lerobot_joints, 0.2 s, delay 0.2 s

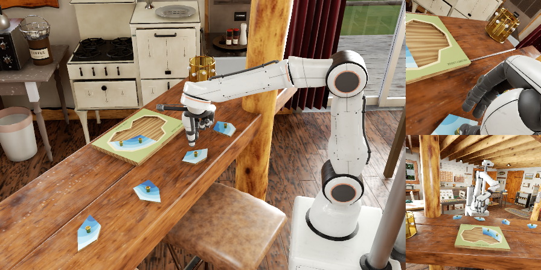R joints -2 2 108 -65 79 74, 569 -124 89, 3 -4 -100, 21 -98 5, 20, tips 22 46 176, 34 87 178, 9 88 177, -14 57 93, -31 56 84. Torso joints 588. Base. Camera 248 1023 895, 20 -81 -55, -97 -24 0
{"j1.pos": -1.5, "j2.pos": 2.5, "j3.pos": 108.0, "j4.pos": -65.2, "j5.pos": 78.9, "j6.pos": 73.7, "grip.pos": 14, "thumb_x.pos": 21.5, "thumb_y.pos": 46.3, "thumb_z.pos": 176.1, "index_x.pos": 33.8, "index_y.pos": 87.0, "index_z.pos": 177.8, "middle_x.pos": 8.9, "middle_y.pos": 87.7, "middle_z.pos": 177.5, "ring_x.pos": -13.9, "ring_y.pos": 57.2, "ring_z.pos": 93.4, "little_x.pos": -30.6, "little_y.pos": 55.6, "little_z.pos": 84.3, "t1.pos": 588.5, "forward.pos": 0.0, "left.pos": 0.0, "turn_left.pos": 0.0}

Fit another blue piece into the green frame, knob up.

{"j1.pos": -1.8, "j2.pos": 3.3, "j3.pos": 111.0, "j4.pos": -65.2, "j5.pos": 77.9, "j6.pos": 77.5, "grip.pos": 15, "thumb_x.pos": 21.6, "thumb_y.pos": 46.1, "thumb_z.pos": 176.2, "index_x.pos": 33.8, "index_y.pos": 87.1, "index_z.pos": 177.8, "middle_x.pos": 8.9, "middle_y.pos": 87.7, "middle_z.pos": 177.4, "ring_x.pos": -13.9, "ring_y.pos": 57.3, "ring_z.pos": 93.4, "little_x.pos": -29.8, "little_y.pos": 55.6, "little_z.pos": 84.2, "t1.pos": 588.5, "forward.pos": -0.1, "left.pos": 0.0, "turn_left.pos": 0.0}
